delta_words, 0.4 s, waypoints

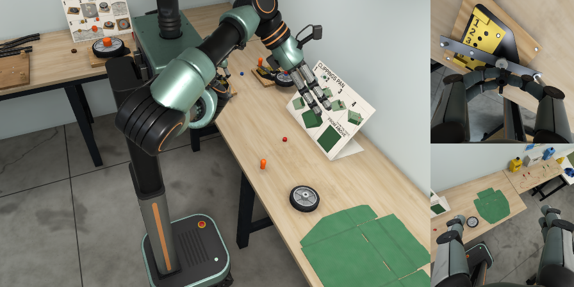R 230 462 619, 64 73 -22, -12 -19 -97, 126, tips 0 -75 146, 12 74 147, -12 74 147. L 22 1080 1564, 0 100 -1, 81 0 -58, 10, tips 0 16 129, 12 -9 130, -12 -13 131. Base. Camera 2032, 0 71 70, 100 0 0

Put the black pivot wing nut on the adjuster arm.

R right 1 near 1 tipaway 0 L left 1 down 27 away 3 tipaway 1 ccw 1 close 10t500488493i500508496m500513492 B500500500
